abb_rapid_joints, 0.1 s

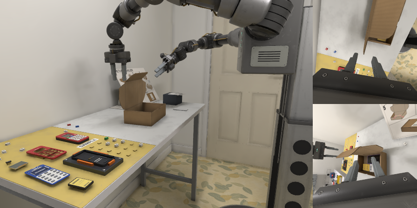R joints 93 56 -105 117 -23 -11 -38, 582 -185 246, 53 63 -56, 23 -75 -63, 37. L joints 112 8 -130 64 -56 38 -121, 659 146 238, 1 -14 -99, -100 4 -2, 41. Torso joints 784. Base. Camera 185 1013 308, 31 -93 -20, -95 -32 0
T_ROB_R: MoveAbsJ [93.3,56.0,-104.5,117.1,-22.9,-10.6,-38.0], vmax, fine, tool0;
T_ROB_R: g_MoveTo 37.5;
T_ROB_L: MoveAbsJ [111.5,8.3,-129.8,64.4,-56.4,38.1,-120.9], vmax, fine, tool0;
T_ROB_L: g_MoveTo 41.1;
Set_torso [783.6];
Set_base [0.0,0.0,0.0];

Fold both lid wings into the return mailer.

T_ROB_R: MoveAbsJ [103.3,47.9,-108.7,109.2,-37.5,-1.3,-53.9], vmax, fine, tool0;
T_ROB_R: g_MoveTo 40.0;
T_ROB_L: MoveAbsJ [111.5,8.4,-129.9,64.3,-56.3,38.2,-120.9], vmax, fine, tool0;
